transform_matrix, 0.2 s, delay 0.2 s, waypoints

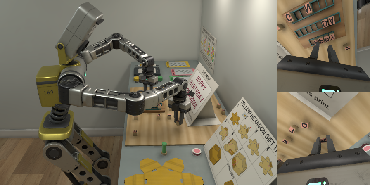R 570 -170 54, 0 0 -100, 65 -76 0, 19. L 466 146 73, 0 1 -100, -75 66 0, 28. Base. Camera 223 -1328 790, 11 90 -43, 99 -14 -3
right matrix: 0.761 0.648 0.003 0.570 0.648 -0.761 0.001 -0.170 0.003 0.001 -1.000 0.054; gripper: 0.019
left matrix: -0.663 -0.748 0.002 0.466 -0.748 0.663 0.006 0.146 -0.006 0.002 -1.000 0.073; gripper: 0.028
base: 0.000 0.000 0.000

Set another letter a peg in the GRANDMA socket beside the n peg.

right matrix: 0.940 0.342 -0.002 0.528 0.342 -0.940 0.004 -0.081 -0.001 -0.004 -1.000 0.084; gripper: 0.014
left matrix: 0.093 -0.996 0.000 0.450 -0.996 -0.093 -0.002 0.160 0.002 0.000 -1.000 0.073
